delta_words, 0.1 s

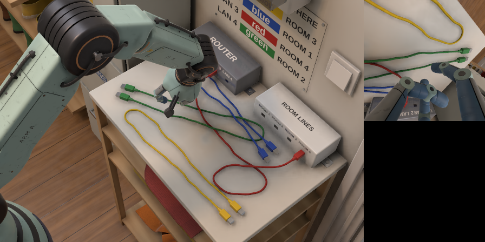R -22 1082 835, -22 94 26, -58 -35 74, 33, tips 0 28 103, 19 11 147, -20 11 146. Base. Camera 1149, 0 82 58, 100 0 0

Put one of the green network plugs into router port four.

R left 41 down 3 away 30 tipaway 2 ccw 14 tipleft 2 close 1t500500500i499500500m500500500 B500500500
